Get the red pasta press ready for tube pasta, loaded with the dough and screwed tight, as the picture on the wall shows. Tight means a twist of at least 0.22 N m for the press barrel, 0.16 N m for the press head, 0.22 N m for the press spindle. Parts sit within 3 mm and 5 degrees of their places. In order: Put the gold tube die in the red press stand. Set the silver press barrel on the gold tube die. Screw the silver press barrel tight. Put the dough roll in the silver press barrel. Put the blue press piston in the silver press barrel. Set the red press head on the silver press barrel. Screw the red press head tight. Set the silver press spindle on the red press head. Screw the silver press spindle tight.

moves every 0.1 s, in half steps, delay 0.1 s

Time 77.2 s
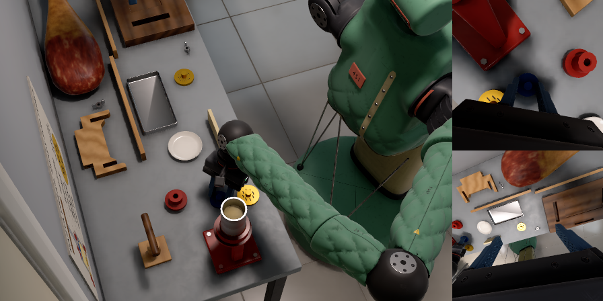C560 R444777534500600500473500596110e510740641 L503857422482594471415500553036e593780344

hold
hold
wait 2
L502476500
L502450500
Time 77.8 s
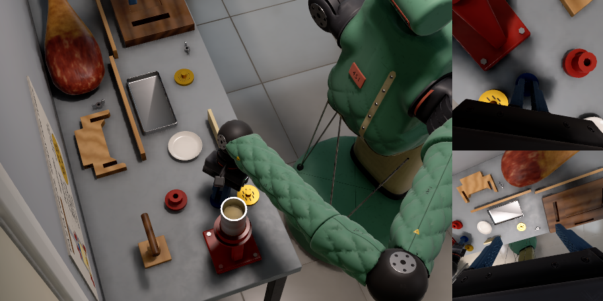C560 R443777534500600500473500596110e510740641 L503857422482594471415500553014e593780344

L504418497e511462506
L505398493e517452508
L506380487e525446506
L509368478e533448503
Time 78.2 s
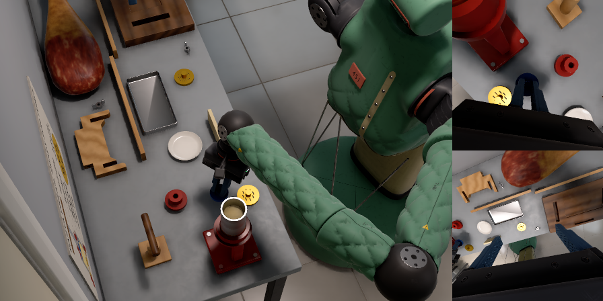C560 R443777534500600500473500596110e510740641 L503843422482594471415500553014e596772345

L512368468e540452500
L514370458e544456500
L516374445e552462494
L519380435e553470492
